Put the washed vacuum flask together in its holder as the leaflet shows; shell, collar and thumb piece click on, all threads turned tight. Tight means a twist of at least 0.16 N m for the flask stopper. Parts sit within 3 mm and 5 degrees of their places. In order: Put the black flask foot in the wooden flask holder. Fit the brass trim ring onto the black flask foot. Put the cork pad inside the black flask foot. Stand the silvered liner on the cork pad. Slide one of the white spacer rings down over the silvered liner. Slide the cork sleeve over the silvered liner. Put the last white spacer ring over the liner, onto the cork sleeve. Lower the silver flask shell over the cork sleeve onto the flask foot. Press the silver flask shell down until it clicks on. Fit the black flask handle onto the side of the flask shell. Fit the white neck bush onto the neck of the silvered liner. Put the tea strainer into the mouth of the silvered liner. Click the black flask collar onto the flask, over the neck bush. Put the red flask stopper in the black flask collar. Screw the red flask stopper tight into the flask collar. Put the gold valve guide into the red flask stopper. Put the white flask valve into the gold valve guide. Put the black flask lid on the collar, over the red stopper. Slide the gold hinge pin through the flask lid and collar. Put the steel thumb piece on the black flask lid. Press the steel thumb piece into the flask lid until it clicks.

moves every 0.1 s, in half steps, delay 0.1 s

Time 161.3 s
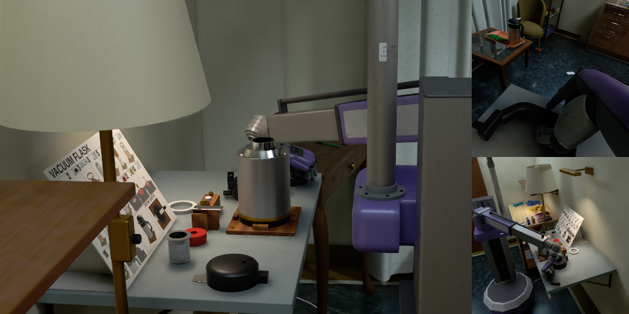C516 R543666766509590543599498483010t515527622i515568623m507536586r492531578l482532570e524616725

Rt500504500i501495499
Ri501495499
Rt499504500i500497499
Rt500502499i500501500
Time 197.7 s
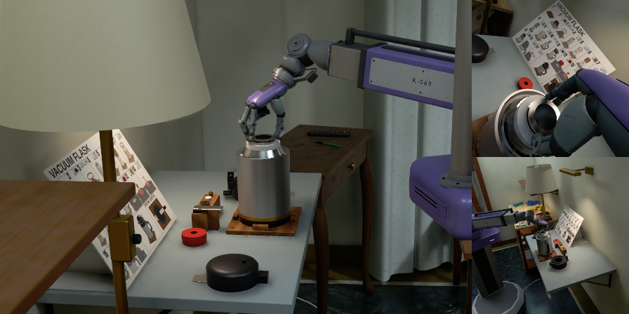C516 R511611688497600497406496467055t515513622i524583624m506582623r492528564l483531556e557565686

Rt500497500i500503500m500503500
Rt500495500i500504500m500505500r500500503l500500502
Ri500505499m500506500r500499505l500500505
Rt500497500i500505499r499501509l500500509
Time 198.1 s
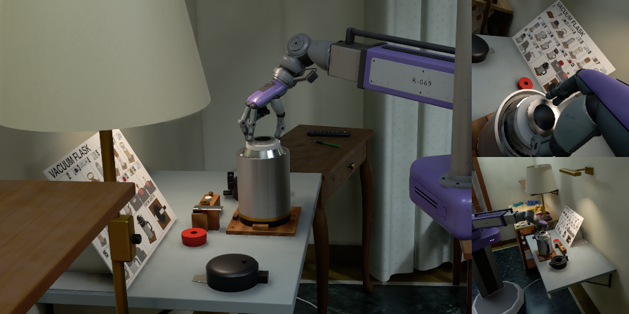C516 R511611688497600497406496467061t515510622i524586623m507585623r492528565l483531557e557565686

Rm500502500r499501506l500499508
R502488501i500501500r499501504l500501507
R502476501i500499500r500501503
R503472499r500501503l500502504
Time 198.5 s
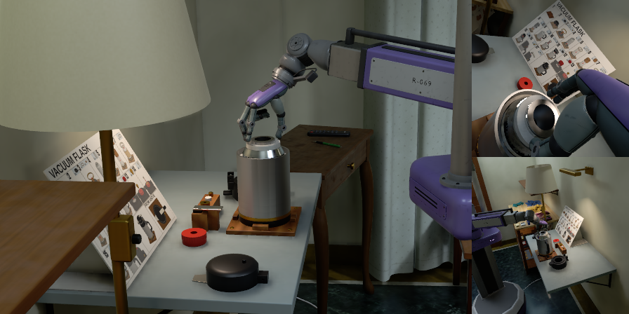C516 R511610688497600497406496467068t515507622i524591623m507589623r491529574l482530565e557564686

R501474498i500498500r500501502l500501502
R501482498r500501502l500501502
Rr500501501l500501502
hold
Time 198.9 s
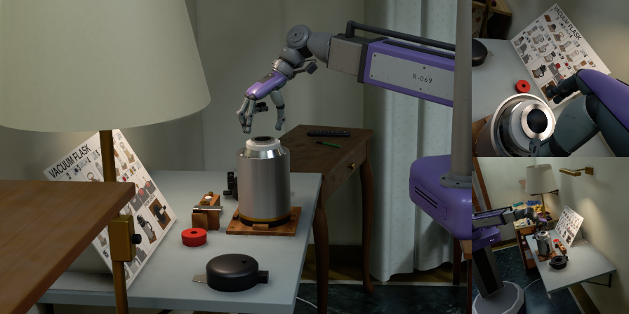C516 R511606688497600497406496467067t515507622i524589623m507589623r491530577l482532568e556560686

hold
Rt500498501i500503500l500500501
Rt500488501i500514496m500507498r499502505l500500502
Rt500473497i499525490m499518495r496522527l497508517
Rt500463487i498535481m498534486r493560537l491535532
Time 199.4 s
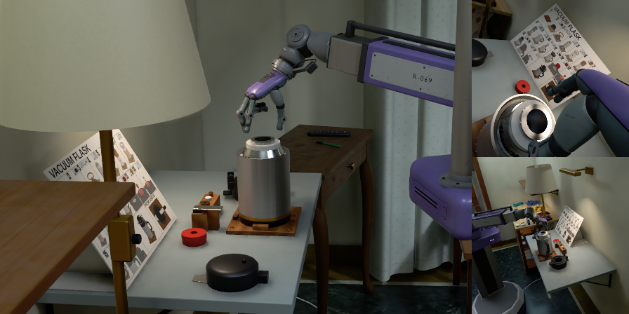C516 R511606688497600497406496467079t515500623i524597621m507592623r491532581l482533571e556560686

Rt498469484i497528481m498533484r495585522l487573520
Rt499481485i498515487m498522487r497575500l487579496
Rt500492491i499507492m499512490r502544488l493559477
Rr503518491l500523483
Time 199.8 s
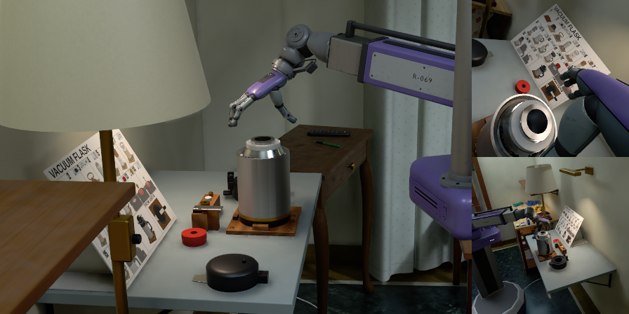C516 R511606688497600497406496467093t514464607i521628602m504628607r485618609l468608594e556560686

Rr502511492l502508490
R495494508503498502500t500502501i500496504m500497504r501499502l503498502
R481484523510494506500t500504503m500496505
R468482546517486511500t500504503l501499502
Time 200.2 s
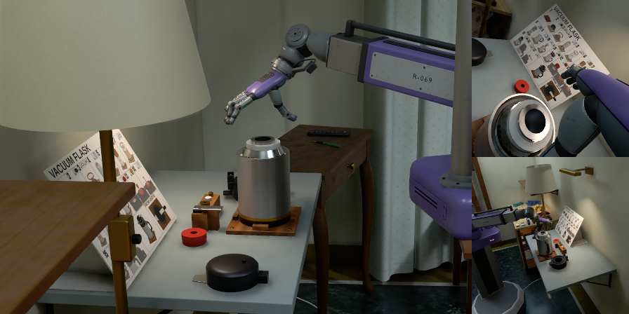C516 R510605689496600499406496466093t515464606i521628601m504630605r488628603l469620581e556560686

R460488570521478511500t500505503i500495504m500495504l500499502
R470510585517474506500t501500500i500499500m500499500
R490540591512470496500t500503502i500498502m500498501
R507562593506470490500t500501501m500499501
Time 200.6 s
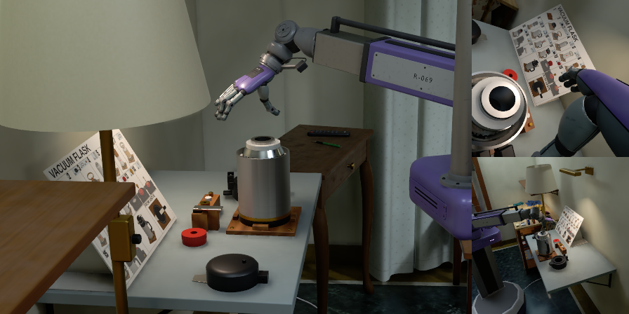C516 R503607707491599510414497448093t515468608i521624604m504626608r488625607l470619584e548561702

R517568589505470489500t500501501i500501500m500501500
R522572588503470488500t500505503i500498501m500499501
R528572587500468488500t500501500i500499501m500499501
R527574581498468489500t500501500i500498501m500499500
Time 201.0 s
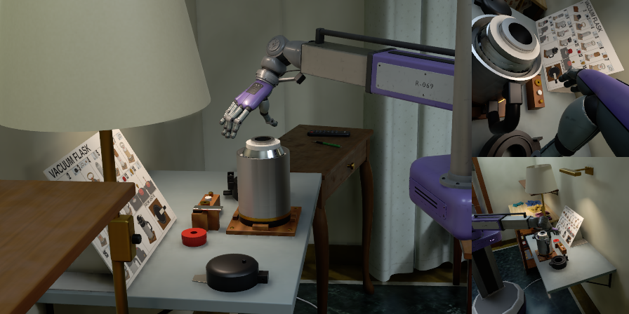C516 R506620723496599511426504433093t515470610i521623605m504625609r488625607l470618584e544568718

R526576578496470491500m500499501
R514584564494472491500
R495592537490474494500i500501500
R483586515490478496500
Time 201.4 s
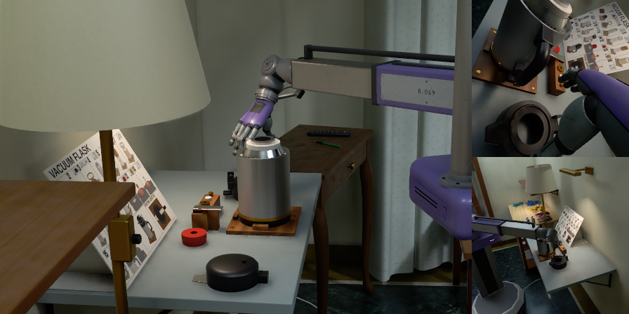C516 R509640738501600505444504417093t515470610i521622606m504624610r488625607l470618584e537587741

R488568504
R496540500498496499500
hold
R502500497
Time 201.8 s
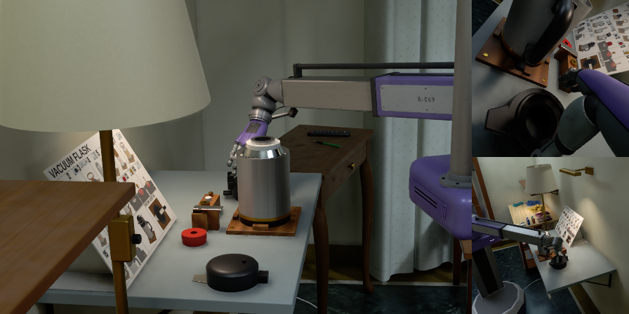C516 R507650738502600502449502414093t515470610i521623606m504624610r488625607l470618584e533596744

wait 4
R501496498
hold
hold
hold
R501506498
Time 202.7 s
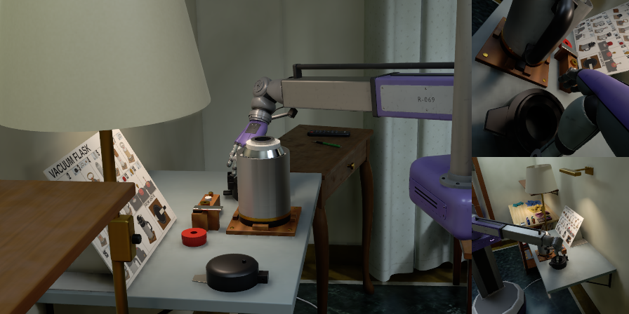C516 R507650738501600502449503414093t515470610i521623606m504624610r488625607l470618584e534596744

R501516498
R501520498
R501518498
R501518498
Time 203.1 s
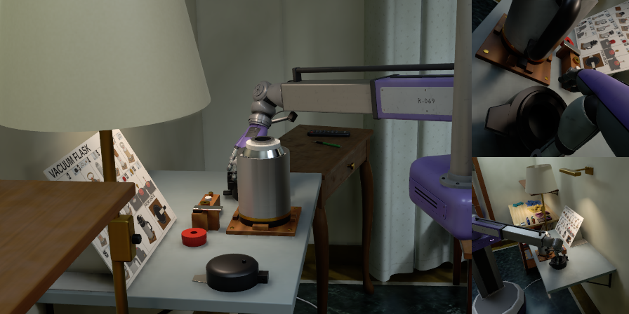C516 R507654738502600502449502414093t515470610i521623606m504624610r488625607l470618584e533599744

R501516498
R503514499
R503512499
hold
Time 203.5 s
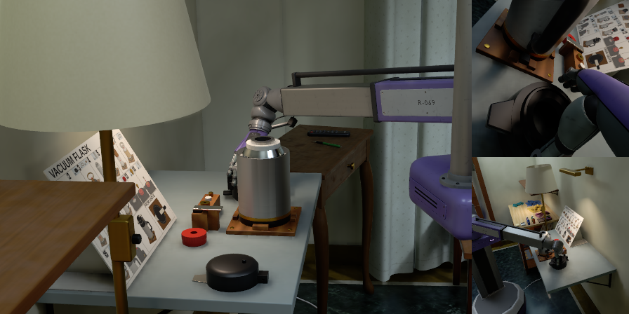C516 R507657738502600502449503414093t515470610i521623606m504624610r488625607l470618584e533602744

R502500497
hold
hold
hold
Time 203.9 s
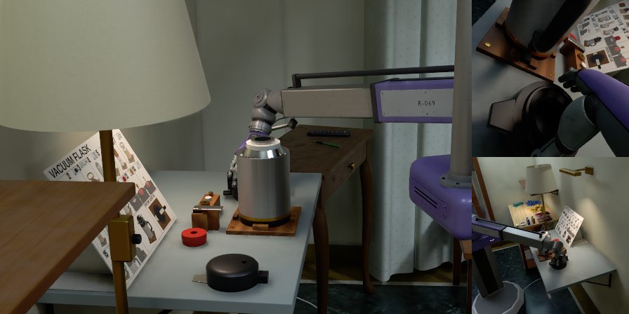C516 R507658738501600502449503414093t515470610i521623606m504624610r488625607l470618584e533603743

Rt500502504i500495504m500497503r500496503l501497503
Rt500505505i500493505m500495504r500495504l502495505
Ri500493505m500495504r500495504
Rt500505503i500493505m500494504r500495504l501497503
Ri500494504m500495504r500495504l500497503
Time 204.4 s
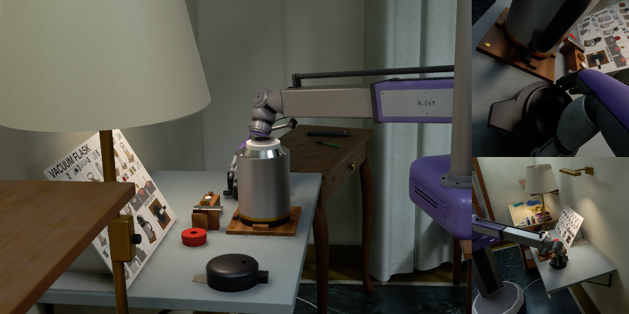C516 R507658738501600502449503414093t515475614i521616611m504619614r488620611l471614589e533603743

Rt500502501i500494504m500495504r500494504l500496503
Rt500501499i500499500m500495503r500494504l500496504
Rt500502500m500494504r500493504l500495504
Rt500504501m500494503r500494503l500495504
